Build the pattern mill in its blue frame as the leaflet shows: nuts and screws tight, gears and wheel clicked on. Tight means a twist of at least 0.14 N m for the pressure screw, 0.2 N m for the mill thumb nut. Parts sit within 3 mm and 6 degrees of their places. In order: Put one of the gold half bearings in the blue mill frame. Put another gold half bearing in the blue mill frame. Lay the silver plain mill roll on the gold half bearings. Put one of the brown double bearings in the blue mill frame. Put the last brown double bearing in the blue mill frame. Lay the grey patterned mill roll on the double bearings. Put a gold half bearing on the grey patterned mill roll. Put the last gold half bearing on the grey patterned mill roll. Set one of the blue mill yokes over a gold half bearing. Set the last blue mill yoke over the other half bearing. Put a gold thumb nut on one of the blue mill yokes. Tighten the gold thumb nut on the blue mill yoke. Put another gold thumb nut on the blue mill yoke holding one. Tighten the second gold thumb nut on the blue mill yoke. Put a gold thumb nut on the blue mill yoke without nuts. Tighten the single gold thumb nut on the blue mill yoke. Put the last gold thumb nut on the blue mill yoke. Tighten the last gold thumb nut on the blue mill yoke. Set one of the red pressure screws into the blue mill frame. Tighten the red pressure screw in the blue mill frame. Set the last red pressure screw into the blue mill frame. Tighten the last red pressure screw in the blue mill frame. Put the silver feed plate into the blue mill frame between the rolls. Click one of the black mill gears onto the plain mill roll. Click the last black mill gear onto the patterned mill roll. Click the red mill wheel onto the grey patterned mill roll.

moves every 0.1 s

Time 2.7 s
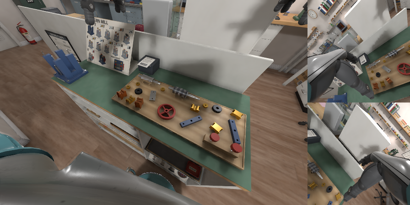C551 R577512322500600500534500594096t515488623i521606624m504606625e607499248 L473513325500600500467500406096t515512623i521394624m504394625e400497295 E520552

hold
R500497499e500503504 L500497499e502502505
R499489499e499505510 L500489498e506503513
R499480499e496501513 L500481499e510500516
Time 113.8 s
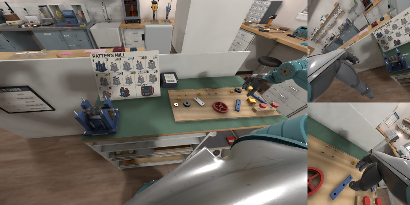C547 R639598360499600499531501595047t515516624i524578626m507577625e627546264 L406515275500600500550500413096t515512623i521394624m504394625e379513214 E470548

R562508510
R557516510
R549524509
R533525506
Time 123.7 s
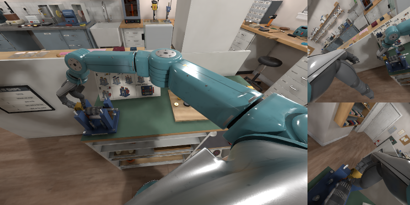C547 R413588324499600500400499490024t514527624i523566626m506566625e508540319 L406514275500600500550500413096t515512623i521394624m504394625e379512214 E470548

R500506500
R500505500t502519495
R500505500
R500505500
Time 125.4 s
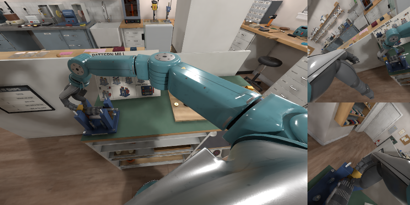C547 R413592324500600500400500490026t515526624i524567626m507567626e508542318 L406514275500600500550500413096t515512623i521394624m504394625e379512214 E470548

Rt500498500i499502500m500502500
Rt500498500i500502500m500502500
Rt500495500i500505500m500505500
Rt500496500
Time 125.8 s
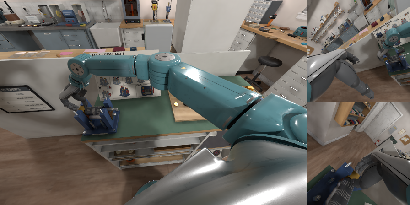C547 R413592324500600500400500490032t515524624i523570626m507570626e508542318 L406514275500600500550500413096t515512623i521394624m504394625e379512214 E470548

Ri501503500
Ri501501500
hold
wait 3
R500493500
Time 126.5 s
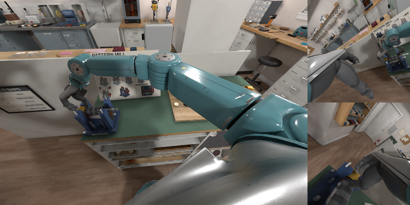C547 R413592324500600500400500490037t515521624i524573626m507573625e508542318 L406514275500600500550500413096t515512623i521394624m504394625e379512214 E470548

R500485500
R500477500
R500474499
R500476500
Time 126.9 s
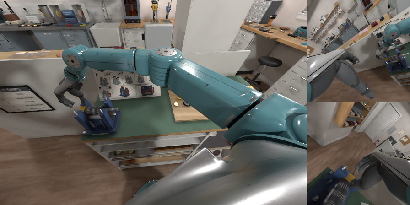C547 R413584324499600500400499490037t515521624i524573626m507573625e508538319 L406514275500600500550500413096t515512623i521394624m504394625e379512214 E470548

R500482500
R500490500
hold
hold
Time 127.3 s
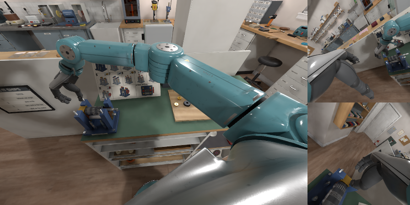C547 R413579324500600500400499490037t515521624i524573626m507573625e508535319 L406514275500600500550500413096t515512623i521394624m504394625e379512214 E470548

hold
B499497500
B494489500
B488476501
B482464501
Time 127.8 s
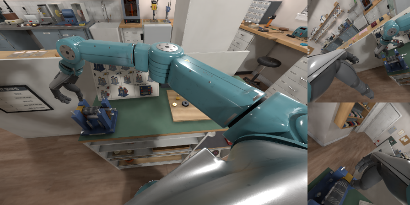C547 R414579324500600500400500490037t515521624i524573626m507573625e509535319 L406515275501600500550500413096t515512623i521394624m504394625e380512214 E470548

B478455501
B475449501
B473446502
B473446502
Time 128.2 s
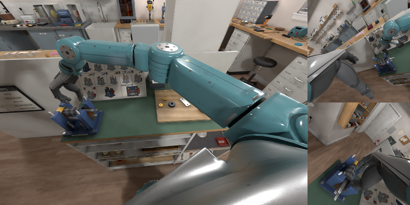C548 R413579324500600500400500490037t515521624i524573626m507573625e508535318 L406514275500600500550500413096t515512623i521394624m504394625e379512214 E470548

B475449502
B478456501
B482465501
B487475501
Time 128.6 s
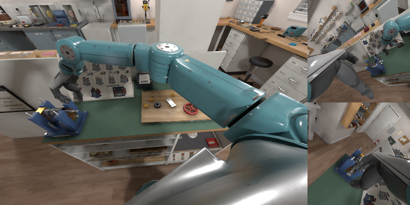C548 R413579324499600500400499490037t515521624i524573626m507573625e507536318 L406514275500600500550500413096t515512623i521394624m504394625e378512214 E470548

B494487500
hold
hold
hold
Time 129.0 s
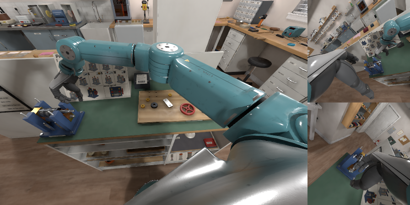C548 R413579324500600500400499490037t515521624i524573626m507573625e508536318 L406514275500600500550500413096t515512623i521394624m504394625e379512214 E470548

hold
hold
hold
hold
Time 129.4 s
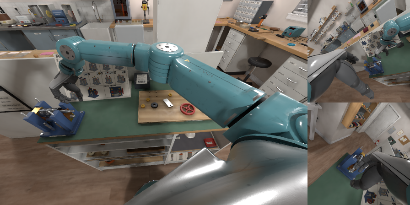C547 R413579324500600500400499490037t515521624i524573626m507573625e508536318 L406514275500600500550500413096t515512623i521394624m504394625e379512214 E470548

hold
hold
R513498504t500499500i500501500m500501500
R528497509
